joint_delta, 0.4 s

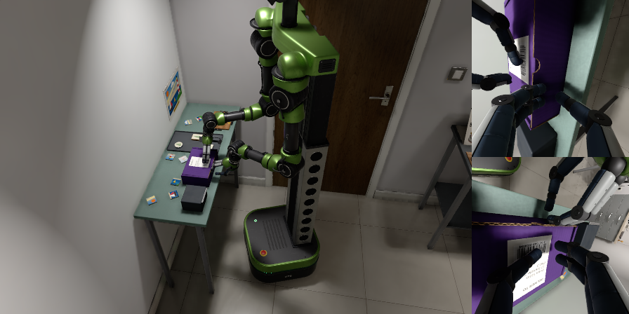R joints -6 -11 103 -2 -81 -77, 443 -103 953, 23 63 -74, -3 77 64, 20, tips 0 -22 147, 12 15 146, -12 15 147. L joints -50 -11 93 -6 -72 32, 396 -49 907, 74 -26 -62, -58 20 -79, 15, tips 0 17 146, 12 -15 146, -12 -15 147. Torso joints 821. Base. Camera 438 1363 2364, -8 -72 -69, -99 16 -4

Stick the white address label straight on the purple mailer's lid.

R555474610514411443513t500492500i500508500m500509500 L501415647501439492530t500514500i500484500m500484500 B500500500
